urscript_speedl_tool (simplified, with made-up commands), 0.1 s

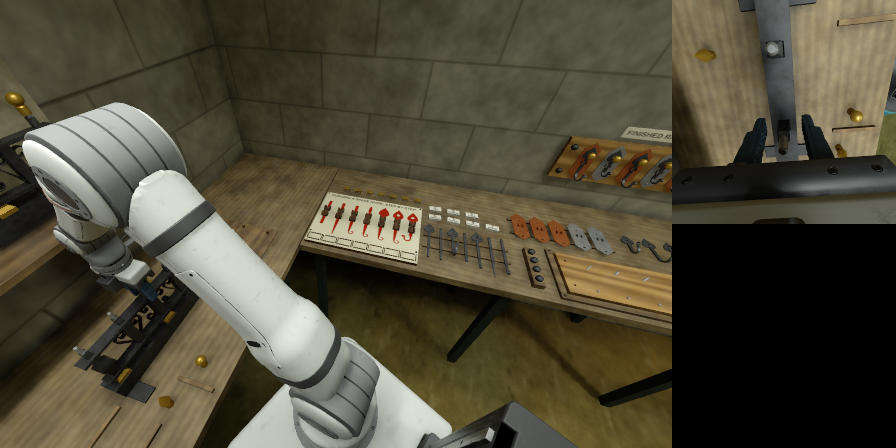R -483 591 357, -1 100 1, 96 1 -28, 40. Base. Camera 774, 0 70 72, 100 0 0

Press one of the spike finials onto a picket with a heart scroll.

speedl(in_tool([0.000, -0.001, -0.014, 0.00, 0.00, 0.00]), a=5)
rq_move(163)
set_base([0.000, 0.000, 0.00])
